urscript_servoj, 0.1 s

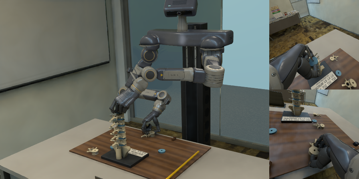R joints 57 29 -138 113 -28 -92 127, 335 -37 19, 29 31 -90, 82 -57 6, 18, tips 17 23 107, 17 68 107, 6 44 74, -10 40 66, -21 39 60. L joints 24 86 -83 70 79 -52 44, 633 -3 250, -8 -41 -91, -98 21 0, 19, tips 17 -23 107, 17 -69 108, 6 -45 62, -10 -43 56, -22 -42 51. Torso joints 556. Base. Camera 1765 1023 780, -75 -61 -27, -62 78 -6
servoj([0.9888, 0.5014, -2.4148, 1.9646, -0.4958, -1.6066, 2.2153]) # right
rq_move(207) # right
set_thumb([0.017, 0.023, 0.107]) # right
set_index([0.017, 0.068, 0.107]) # right
set_middle([0.006, 0.044, 0.074]) # right
set_ring([-0.010, 0.040, 0.066]) # right
set_little([-0.021, 0.039, 0.060]) # right
servoj([0.4105, 1.4930, -1.4440, 1.2241, 1.3760, -0.9001, 0.7673]) # left
rq_move(206) # left
set_thumb([0.017, -0.023, 0.107]) # left
set_index([0.017, -0.069, 0.108]) # left
set_middle([0.006, -0.045, 0.062]) # left
set_ring([-0.010, -0.043, 0.056]) # left
set_little([-0.022, -0.042, 0.051]) # left
set_torso([0.556])
set_base([0.000, 0.000, 0.0000])

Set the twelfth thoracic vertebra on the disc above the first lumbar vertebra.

servoj([0.9888, 0.5006, -2.4138, 1.9634, -0.4924, -1.6042, 2.2144]) # right
rq_move(211) # right
set_thumb([0.017, 0.025, 0.106]) # right
set_index([0.017, 0.066, 0.108]) # right
servoj([0.4089, 1.4876, -1.4467, 1.2217, 1.3710, -0.8961, 0.7665]) # left
rq_move(197) # left
set_thumb([0.017, -0.020, 0.107]) # left
set_index([0.017, -0.072, 0.108]) # left
set_middle([0.006, -0.045, 0.063]) # left
